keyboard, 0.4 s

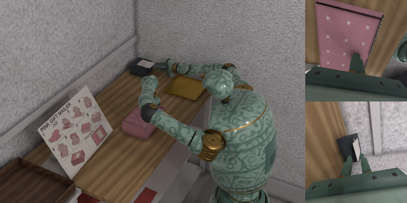R 43 1392 2406, -86 17 49, -15 -99 9, 25. L -10 1387 1862, 0 100 1, 87 1 -49, 0. Base. Camera 2276, 0 57 82, 100 -1 0

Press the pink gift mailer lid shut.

R> a5 f1 w3 L> a1 r8
